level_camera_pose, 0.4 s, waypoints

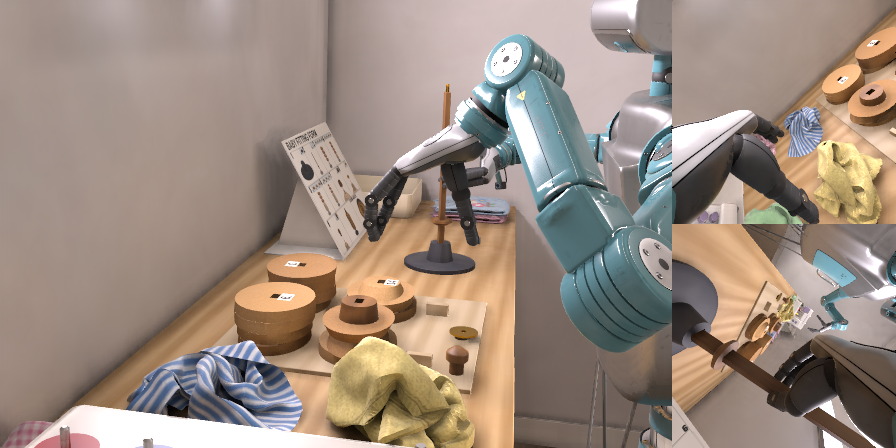R 251 318 1723, -97 24 -9, 10 2 -100, 15, tips 15 30 124, 21 60 125, 4 60 125. L 112 237 939, 0 100 0, 98 0 -22, 96, tips 15 12 123, 21 -106 124, 4 -106 125. Base. Camera 1289, 1 24 97, 100 -2 0
R563579681403524491510502400015t500500500i500500500m500500500 L528559485500600500598500478096t500500500i500500500m500500500 B500500500

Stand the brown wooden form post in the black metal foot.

R563582681403524491510502401000t500515496i499491496m500495498
